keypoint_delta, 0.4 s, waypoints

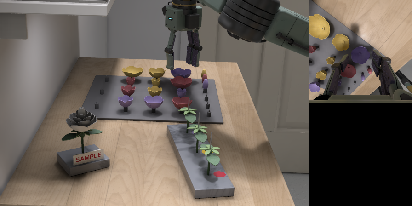R 84 409 1331, 0 100 0, 83 0 56, 62. Base. Camera 1327, 1 37 93, 100 -3 0

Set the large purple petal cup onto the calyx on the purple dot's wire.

R501518499500500501500500501 B500500500
